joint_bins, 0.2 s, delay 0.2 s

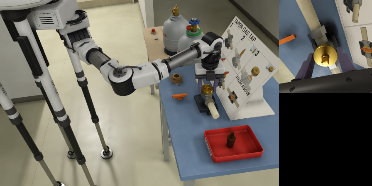R joints 52 84 -80 85 83 -99 119, 809 -104 92, 0 -1 -100, 100 5 0, 51. Torso joints 633. Base. Camera 683 -939 784, -16 75 -64, 99 12 -10

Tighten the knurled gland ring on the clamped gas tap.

128 128 128 128 127 128 172 147 128 128 128 128
